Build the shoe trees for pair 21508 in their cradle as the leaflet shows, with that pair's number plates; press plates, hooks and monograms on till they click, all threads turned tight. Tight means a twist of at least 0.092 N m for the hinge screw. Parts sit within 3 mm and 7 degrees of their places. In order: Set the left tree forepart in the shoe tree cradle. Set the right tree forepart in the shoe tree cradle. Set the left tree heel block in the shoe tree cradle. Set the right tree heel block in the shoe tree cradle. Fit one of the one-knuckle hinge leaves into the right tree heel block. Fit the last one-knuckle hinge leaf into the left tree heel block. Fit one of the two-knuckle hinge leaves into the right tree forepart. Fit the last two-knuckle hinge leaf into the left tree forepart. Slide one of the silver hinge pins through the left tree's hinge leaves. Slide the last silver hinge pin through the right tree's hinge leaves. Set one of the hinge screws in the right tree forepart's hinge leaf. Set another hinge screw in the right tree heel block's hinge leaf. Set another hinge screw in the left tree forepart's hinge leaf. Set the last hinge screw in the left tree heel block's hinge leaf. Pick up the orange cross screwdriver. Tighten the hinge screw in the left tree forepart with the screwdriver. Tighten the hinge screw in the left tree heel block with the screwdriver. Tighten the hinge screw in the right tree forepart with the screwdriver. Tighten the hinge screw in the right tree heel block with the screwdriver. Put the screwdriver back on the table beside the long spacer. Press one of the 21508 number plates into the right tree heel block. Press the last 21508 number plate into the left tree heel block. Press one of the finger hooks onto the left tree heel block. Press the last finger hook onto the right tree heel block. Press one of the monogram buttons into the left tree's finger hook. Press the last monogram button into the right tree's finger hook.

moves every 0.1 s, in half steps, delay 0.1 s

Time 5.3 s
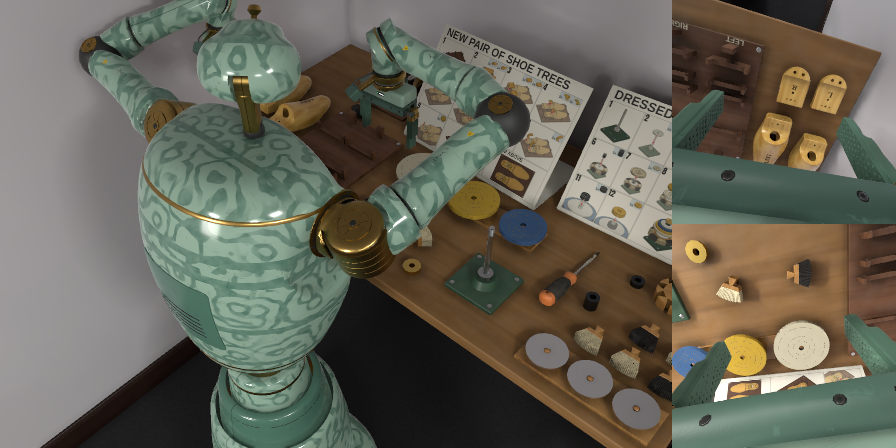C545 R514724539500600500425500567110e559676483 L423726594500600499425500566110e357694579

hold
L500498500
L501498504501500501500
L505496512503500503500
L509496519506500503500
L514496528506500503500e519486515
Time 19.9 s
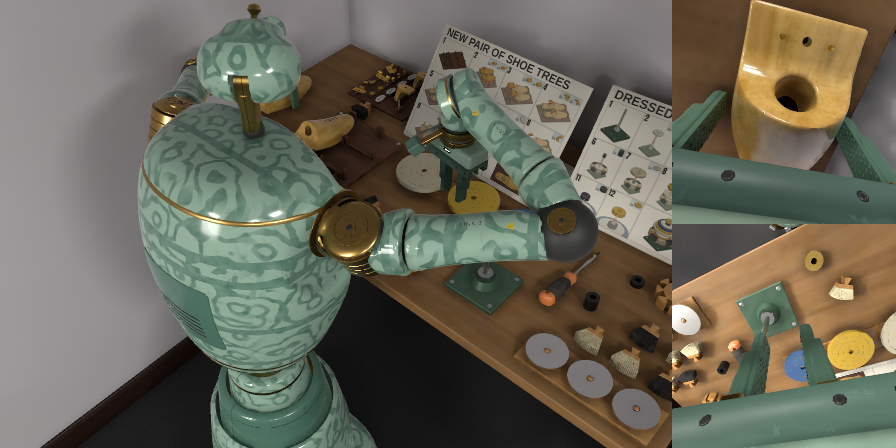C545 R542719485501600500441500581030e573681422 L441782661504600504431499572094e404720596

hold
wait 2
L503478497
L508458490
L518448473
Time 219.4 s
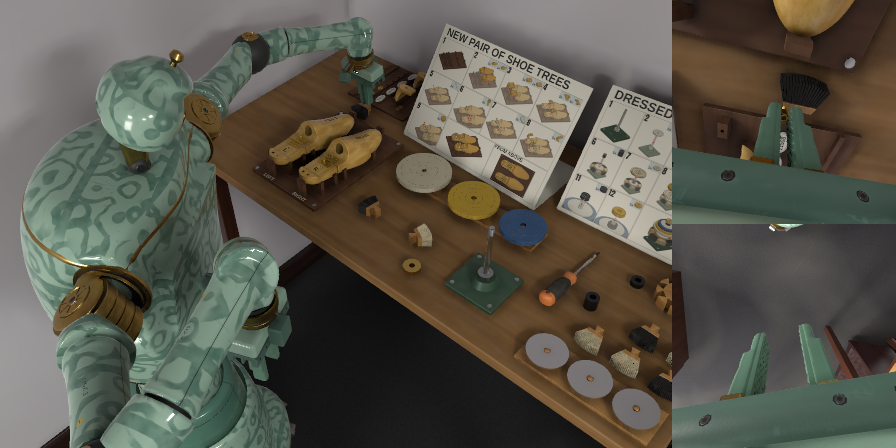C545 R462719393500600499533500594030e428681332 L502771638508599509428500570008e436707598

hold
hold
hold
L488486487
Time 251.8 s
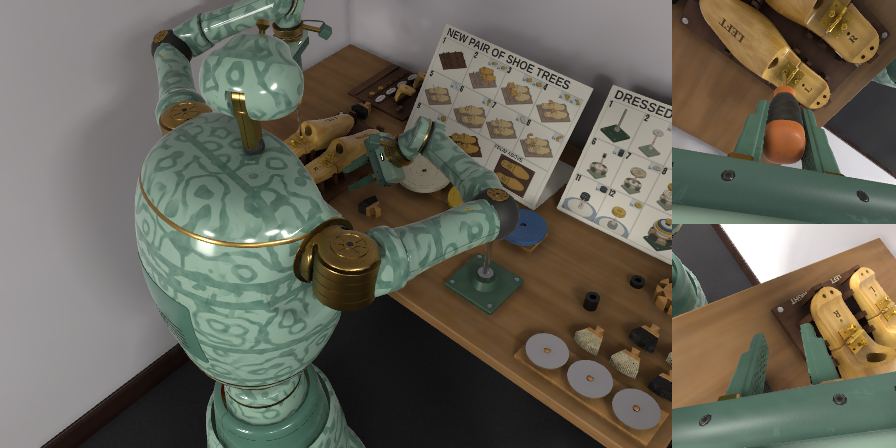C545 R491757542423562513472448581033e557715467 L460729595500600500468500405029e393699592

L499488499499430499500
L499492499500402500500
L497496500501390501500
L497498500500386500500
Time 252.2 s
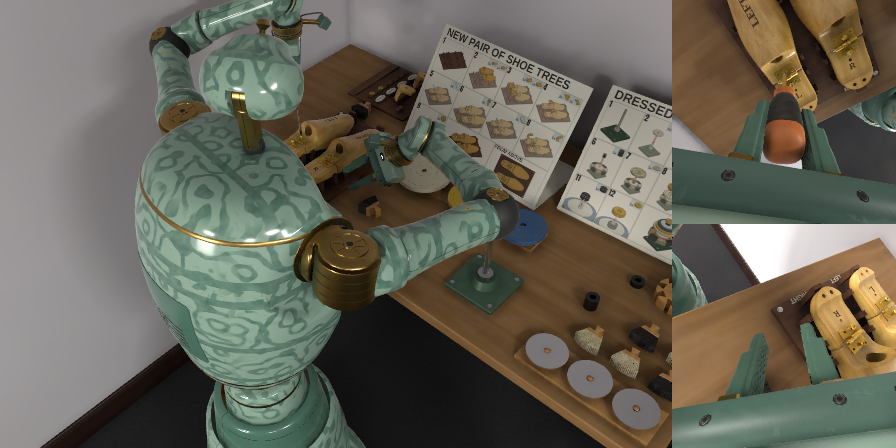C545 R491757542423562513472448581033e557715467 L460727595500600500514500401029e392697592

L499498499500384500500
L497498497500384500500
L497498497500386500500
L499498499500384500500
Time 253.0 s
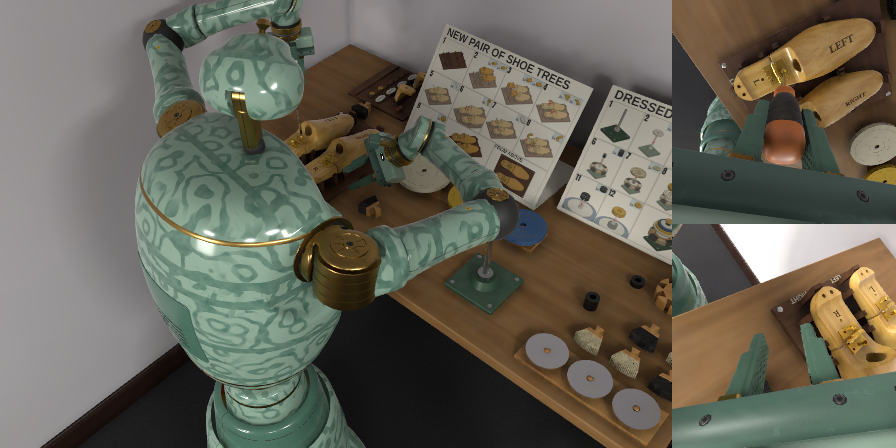C545 R491757542423562513472448581033e557715467 L459727594500600500597499525029e390692591

L500498497500384500500
L500498497500384500500
L500498497499384499500
L501498499499384499500
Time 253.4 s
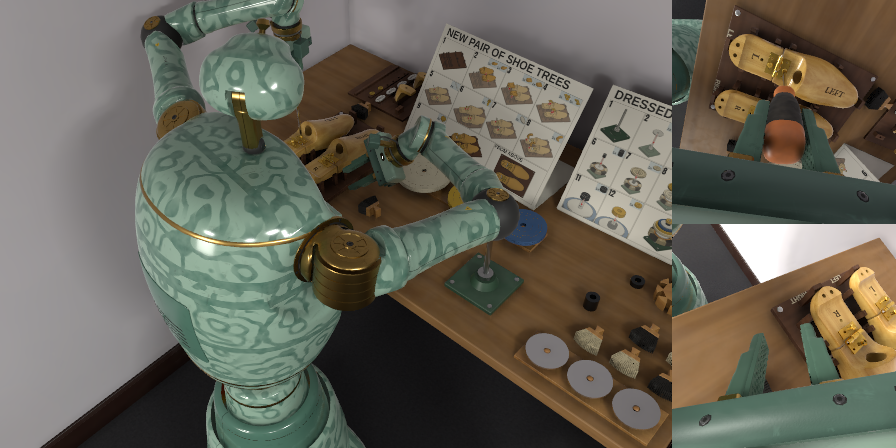C545 R491757542423562513472448581033e557715467 L459727594500600500545500589029e390689590

L500498500500384500500
L500498500499384501500
L501498499499384499500e500478494
L503498500499386499500
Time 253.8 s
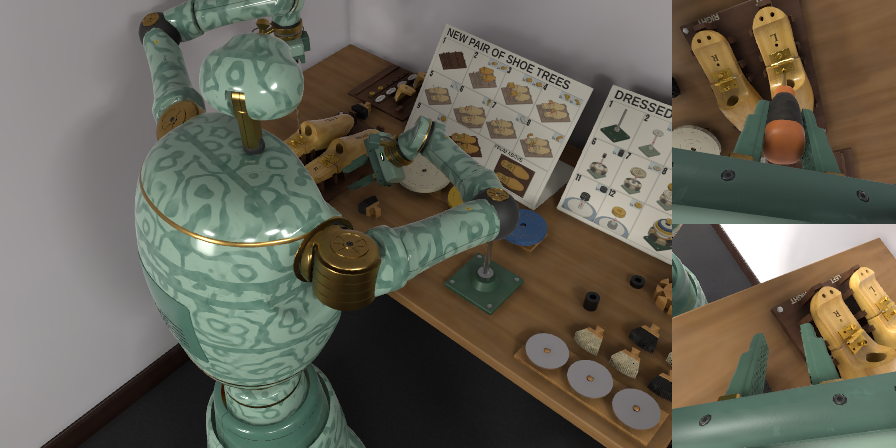C545 R491757542423562513472448581033e557715467 L460727594500600500462500593029e390687590

L500498500500386500500
L500500500500392500500
L500506500500432500500
L500512500500474500500
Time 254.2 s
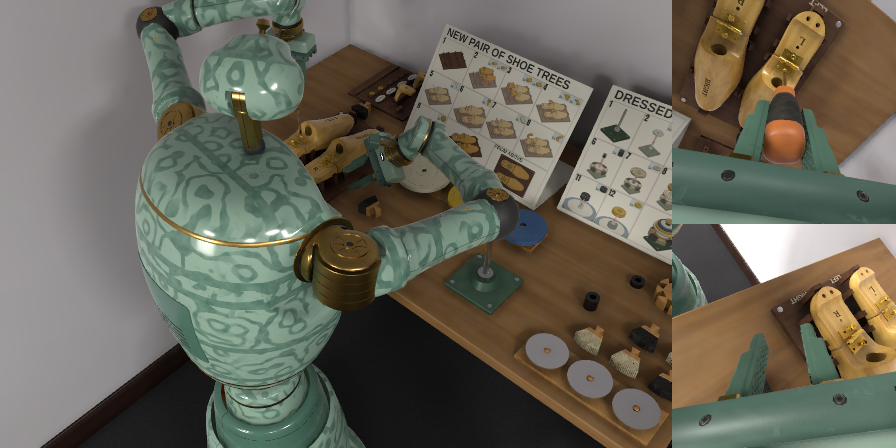C545 R491757542423562513472448581033e557715467 L460727594500600500407500536029e389683589

L499510499
L499504499501500499500
hold
L500502500
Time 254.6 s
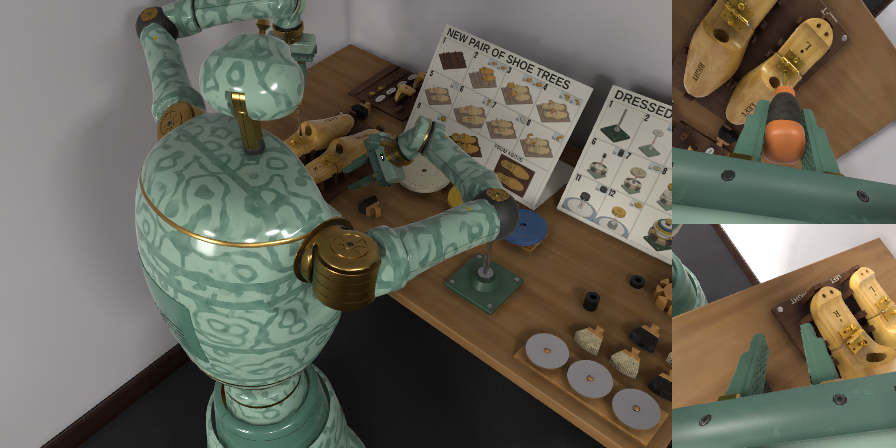C545 R491757542423562513472448581033e557715467 L460729594500600500403500524029e389683589

L501502501500508500500
L500502500500548500500
L499502499501592499500
L499502499501616499500
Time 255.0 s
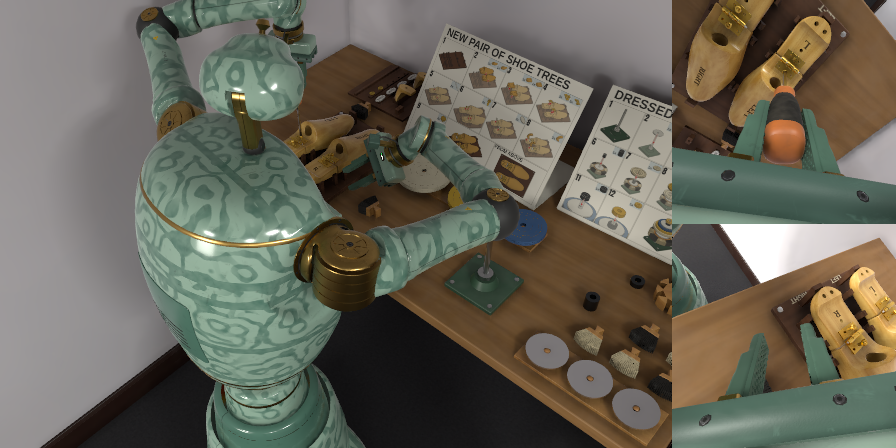C545 R491757542423562513472448581033e557715467 L460729594499600500407500537029e389684589

L499502499500620500500
L499502499500622500500
L499502499500622500500
L499502499500622500500
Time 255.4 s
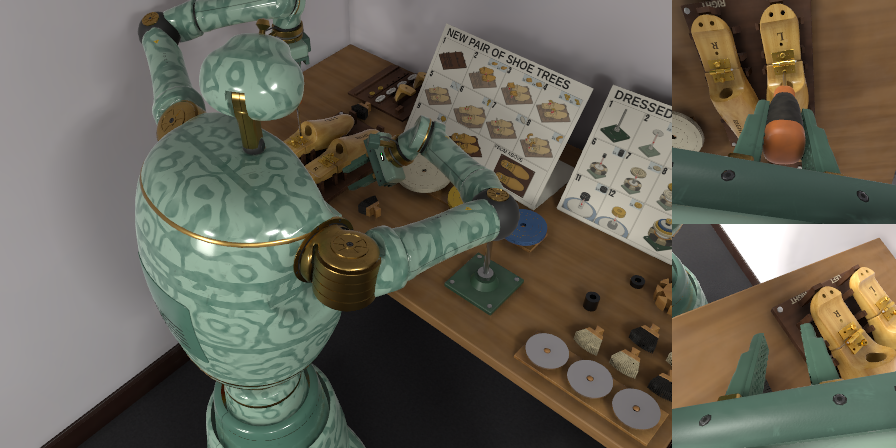C545 R491757542423562513472448581033e557715467 L460729594500600500466500594029e389687590

L497502500500622500500
L497502500500622500500
L499502501500620500500e499510501
L499502501500620500500
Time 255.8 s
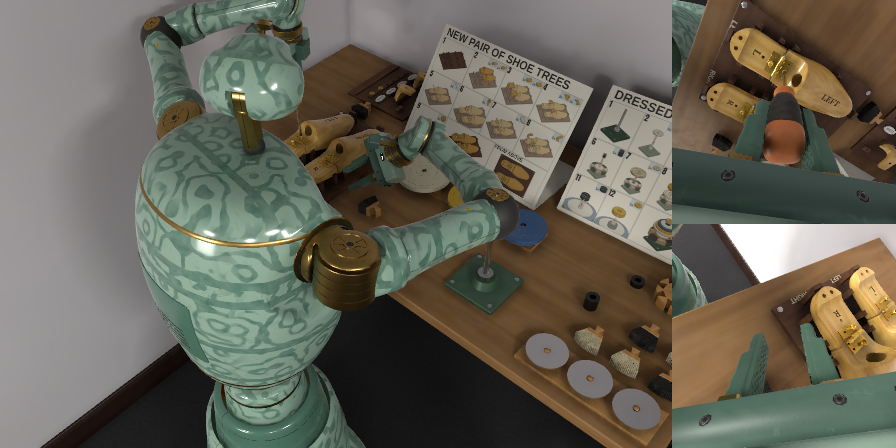C545 R491757542423562513472448581033e557715467 L459729594500600500551500586029e390690590

L500502500500620500500
L500502500501622499500
L500502500501620499500
L499502501500622500500
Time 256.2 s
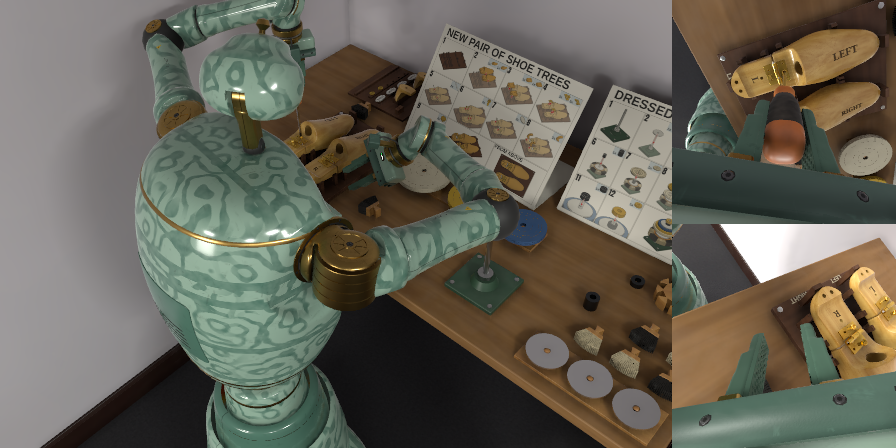C545 R491757542423562513472448581033e557715467 L459729594499600500599500517029e390692591

L500502500500622500500
L501502501500620500500
L500502500500620500500e501508501
L500502500500622500500
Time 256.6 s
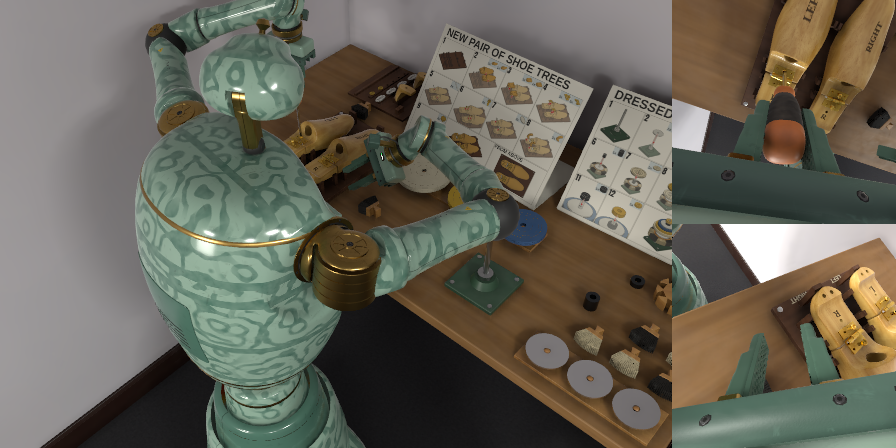C545 R491757542423562513472448581033e557715467 L459729595499600500576501435029e391695591

L501502499501620499500
L501502499500620500500
L501502499500612500500
L501502499499572499500
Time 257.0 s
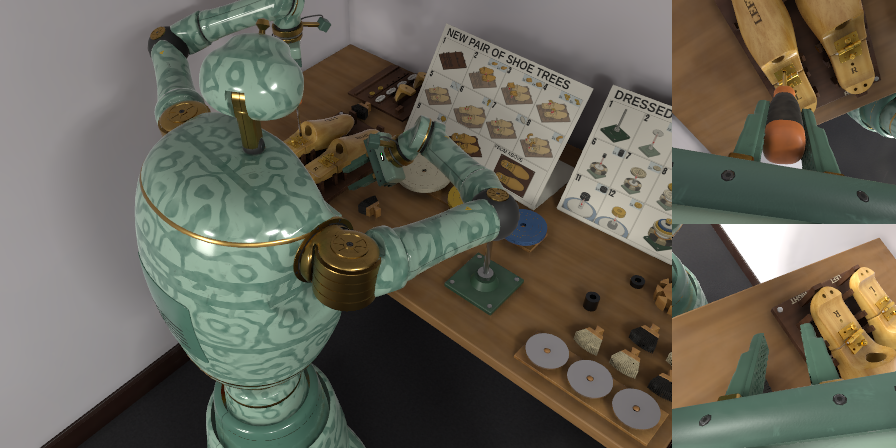C545 R491757542423562513472448581033e557715467 L460729595500600500499500400029e392697592

L500502500499528499500
hold
hold
L500494497500484500500
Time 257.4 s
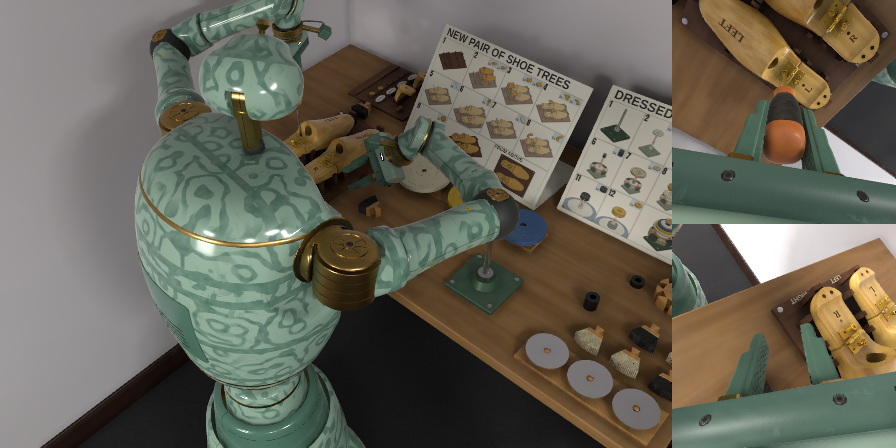C545 R491757542423562513472448581033e557715467 L460729595500600500467500406029e392699592

L500488497500464500500
L499488499500430500500
L499494499500402500500
L497496500500388500500
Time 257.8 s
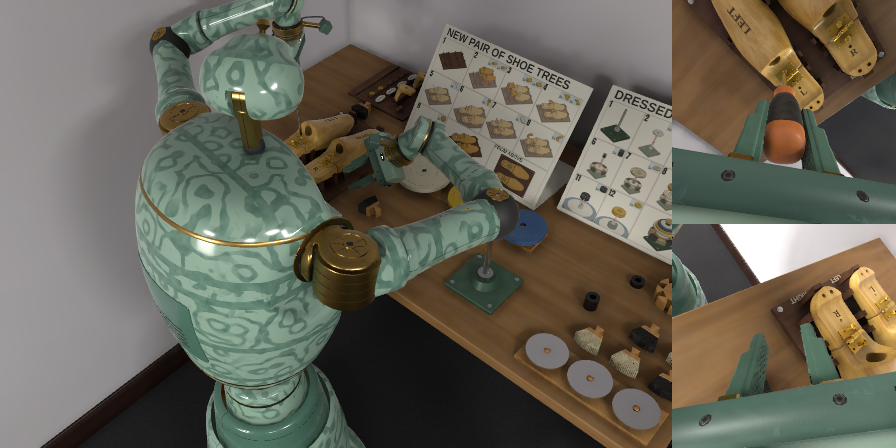C545 R491757542423562513472448581033e557715467 L460728595500600500494500400029e392697592

L497498500500384500500
L499498499500386500500
L497498497500386500500
L497498497500384500500
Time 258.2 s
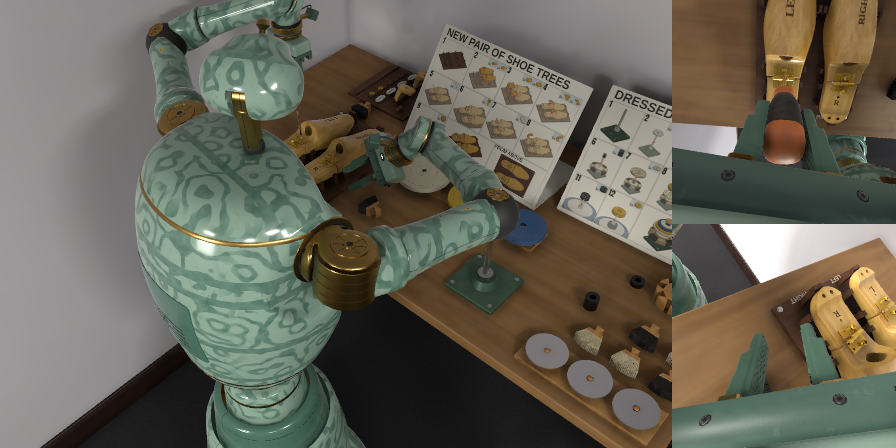C545 R491757542423562513472448581033e557715467 L460727595500600500569500428029e391694591

L497498497500384500500
L499498499500384500500
L500498497499386499500
L500498497499386499500
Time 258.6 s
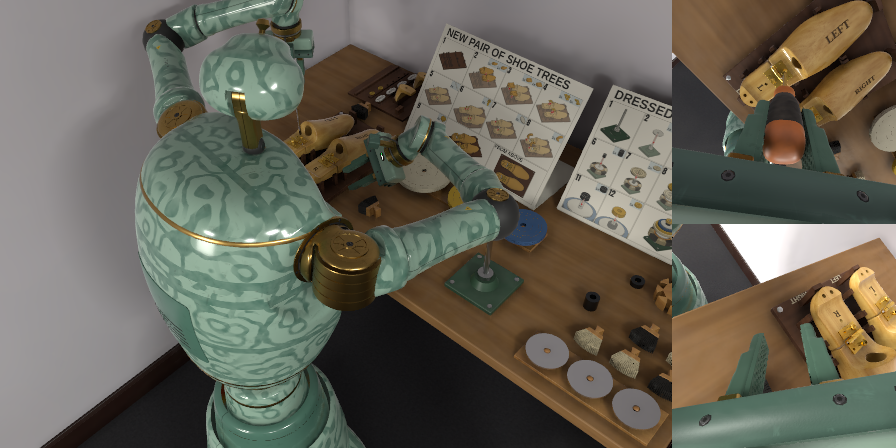C545 R491757542423562513472448581033e557715467 L459727594500600500600500505029e390692591

L500498497499384501500
L500498497499384501500e499480496
L500498497500384500500
L500498497500384500500
